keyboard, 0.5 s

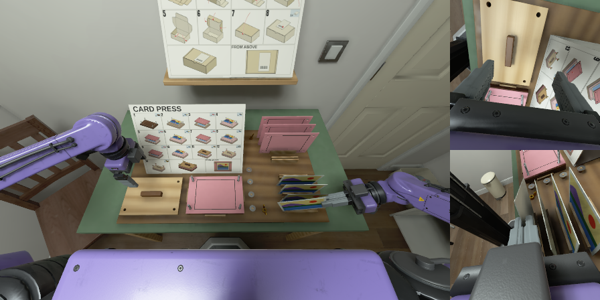R 329 569 159, -90 43 -8, 0 18 98, 5. L -300 524 254, 0 100 0, 0 0 100, 94. Base. Head 0 57. Camera 700, 0 84 54, 100 0 0

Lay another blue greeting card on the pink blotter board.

R> a101 r15 w21 k28 e2 l5 x5
